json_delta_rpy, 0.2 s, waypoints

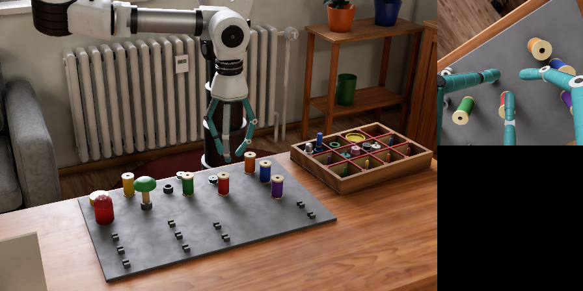R 432 -247 920, 0 0 -100, 93 37 0, 30, tips 0 -22 199, 18 11 200, -19 10 199. Base. Camera 1405 -830 1534, -77 44 -46, 50 87 -1

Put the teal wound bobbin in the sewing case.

{"arm": {"position": {"x": -9.5, "y": -36.5, "z": -21.7}, "rotation": {"roll": -0.2, "pitch": 0.2, "yaw": -1.0}, "thumb": {"thumb_x": 0.0, "thumb_y": -0.1, "thumb_z": 0.0}, "index": {"index_x": 0.0, "index_y": 0.1, "index_z": -0.1}, "middle": {"middle_x": -0.2, "middle_y": -0.1, "middle_z": -0.1}}, "base": {"forward": 0.0, "left": -0.1, "turn_left": 0.0}}
